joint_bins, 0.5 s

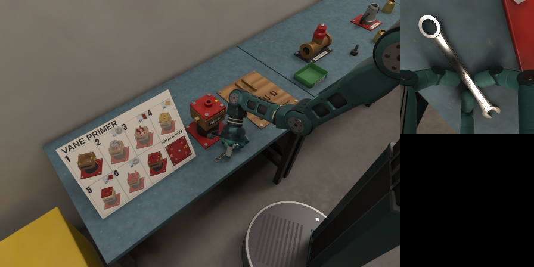R joints 26 18 59 34 -97 58, 422 -96 -9, 0 0 -100, 7 -100 0, 23, tips 0 -20 137, 17 10 136, -18 10 137. Torso joints 805. Base. Camera 288 567 950, 23 -57 -78, -93 -35 -2

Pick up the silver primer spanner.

128 129 127 128 128 128 1 128 133 127 128 129 127 132 126 128 128 128 128 128
